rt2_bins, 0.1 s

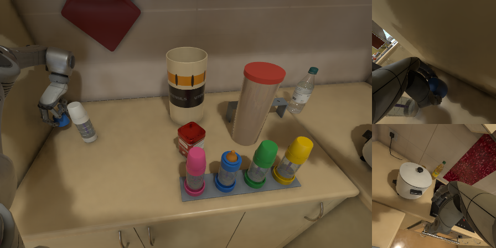R 507 -358 343, 0 0 -100, 25 -97 0, 63, tips 12 11 134, 25 90 136, 7 90 135, -11 43 71. L 517 688 66, 1 1 -100, 100 -3 0, 41, tips 14 -21 134, 26 -79 135, 7 -78 135, -11 -44 64. Base. Head 18 42. Camera 136 27 546, 71 22 -67, 30 -95 0

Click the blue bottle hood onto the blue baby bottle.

0 128 128 128 128 128 128 102 128 128 128 128 128 128 128 128 128 128 128 128 130 123 146 128 129 123 189 128 128 128 128 128 128 128 128 128 128 128 126 128 128 128 128 128
